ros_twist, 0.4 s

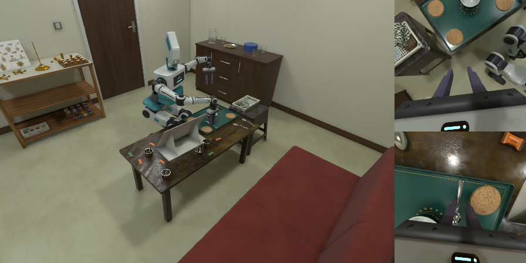R 580 -123 32, 0 0 -100, -32 -95 0, 26. L 335 329 218, 18 -19 -97, -71 -71 0, 45. Base. Camera 1249 -1794 1245, -36 72 -59, 89 46 2

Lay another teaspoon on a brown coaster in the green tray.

right_twist: {linear: {x: -0.166, y: -0.115, z: 0.056}, angular: {x: 0.01, y: 0.00, z: 0.97}}
right_gripper: {position: 0.031}
left_twist: {linear: {x: 0.000, y: 0.000, z: 0.000}, angular: {x: 0.00, y: 0.00, z: 0.00}}
left_gripper: {position: 0.045}
cmd_vel: {linear: {x: 0.000, y: 0.000}, angular: {z: 0.000}}
